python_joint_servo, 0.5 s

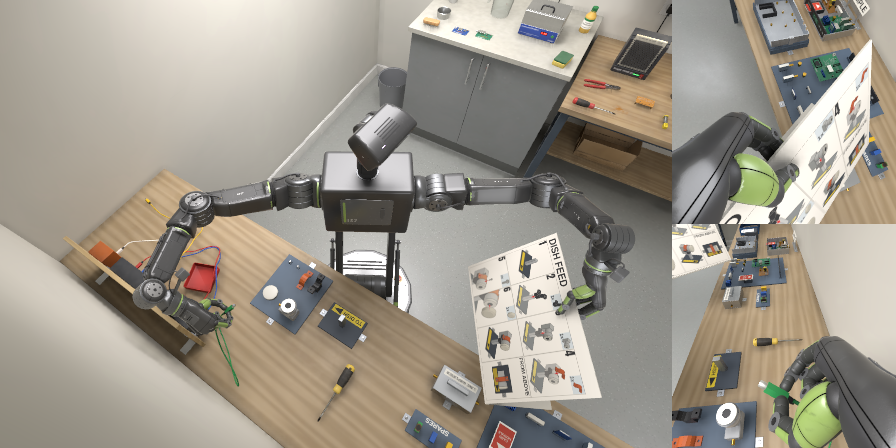R joints 117 71 -111 69 142 -91 -22, 429 -390 332, -45 42 -79, 78 61 -12, 1, tips 18 35 107, 19 55 110, 7 45 61, -10 44 54, -23 42 50. L joints 5 95 26 87 -80 93 -105, 413 502 404, 22 -66 -72, -49 -71 50, 0, tips 22 -46 121, 23 -59 124, 6 -52 122, -10 -43 56, -22 -42 51. Torso joints 440. Base. Camera 762 -6 1364, -52 -8 -85, -6 100 -5
right.servo_j([2.050, 1.234, -1.938, 1.207, 2.471, -1.590, -0.392])
right.gripper.move(0.001)
right.move_thumb(0.018, 0.035, 0.107)
right.move_index(0.019, 0.055, 0.110)
right.move_middle(0.007, 0.045, 0.061)
right.move_ring(-0.010, 0.044, 0.054)
right.move_little(-0.023, 0.042, 0.050)
left.servo_j([0.079, 1.663, 0.462, 1.511, -1.391, 1.618, -1.830])
left.gripper.move(0.000)
left.move_thumb(0.022, -0.046, 0.121)
left.move_index(0.023, -0.059, 0.124)
left.move_middle(0.006, -0.052, 0.122)
left.move_ring(-0.010, -0.043, 0.056)
left.move_little(-0.022, -0.042, 0.051)
torso.move(0.440)
base.move(0.000, 0.000, 0.000)

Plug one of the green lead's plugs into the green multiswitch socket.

right.servo_j([2.394, 1.281, -1.897, 1.315, 2.217, -1.362, 0.434])
right.gripper.move(0.000)
right.move_thumb(0.018, 0.051, 0.095)
right.move_index(0.023, 0.035, 0.095)
right.move_middle(0.006, 0.045, 0.062)
right.move_ring(-0.010, 0.044, 0.056)
right.move_little(-0.022, 0.042, 0.050)
left.servo_j([0.077, 1.660, 0.461, 1.509, -1.389, 1.616, -1.831])
left.move_thumb(0.018, -0.086, 0.087)
left.move_index(0.019, -0.033, 0.110)
left.move_middle(0.004, -0.034, 0.110)
left.move_ring(-0.010, -0.044, 0.056)
left.move_little(-0.021, -0.041, 0.052)
torso.move(0.441)
